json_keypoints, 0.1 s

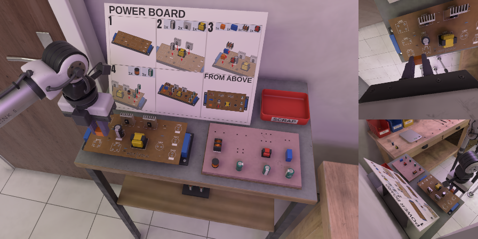R 611 305 99, 0 0 -100, 31 -95 0, 19. Camera 376 -95 675, 49 33 -80, 49 -87 -6
{"arm": {"points": [611.4, 305.6, 218.5, 605.4, 323.6, 98.5, 617.5, 286.7, 98.6]}}

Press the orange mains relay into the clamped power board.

{"arm": {"points": [600.3, 328.6, 197.7, 595.6, 342.4, 77.7, 604.7, 314.8, 77.7]}}
